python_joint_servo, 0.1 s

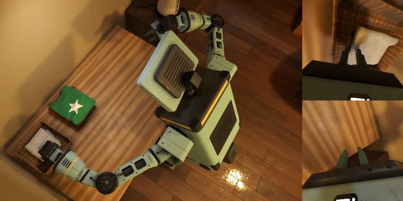R joints 120 66 -69 120 81 -78 -29, 542 -282 147, 49 20 -85, 87 -18 46, 30. L joints 125 70 -88 70 89 -77 91, 583 588 45, 25 1 -97, 97 1 25, 23. Torso joints 284. Base. Camera 123 558 1412, 13 -36 -92, -83 -55 10
right.servo_j([2.103, 1.158, -1.208, 2.092, 1.407, -1.360, -0.504])
right.gripper.move(0.030)
left.servo_j([2.173, 1.224, -1.543, 1.219, 1.554, -1.346, 1.582])
left.gripper.move(0.023)
torso.move(0.284)
base.move(0.000, 0.000, 0.000)

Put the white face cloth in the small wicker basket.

left.servo_j([2.191, 1.221, -1.534, 1.216, 1.550, -1.384, 1.581])
